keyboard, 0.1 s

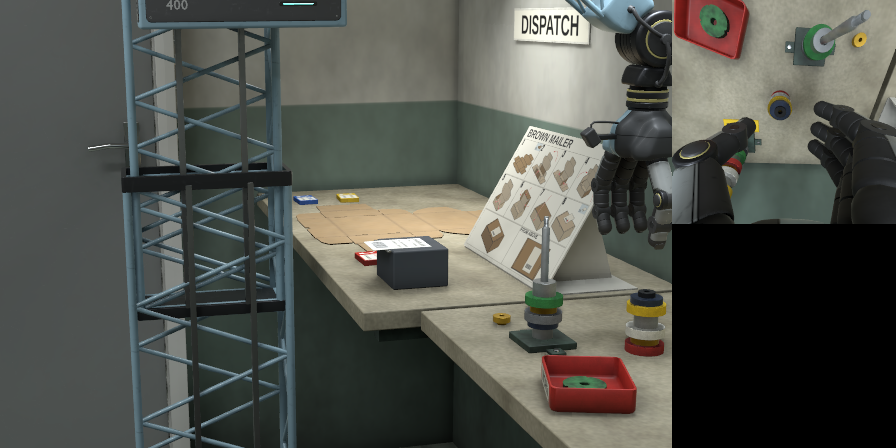R 452 315 1489, -1 100 2, -22 -2 97, 75, tips 0 -51 176, 30 47 178, 0 47 178, -30 48 178. Base. Camera 511, 0 20 98, 100 1 0

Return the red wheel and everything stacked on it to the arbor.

> d5 f16 s1
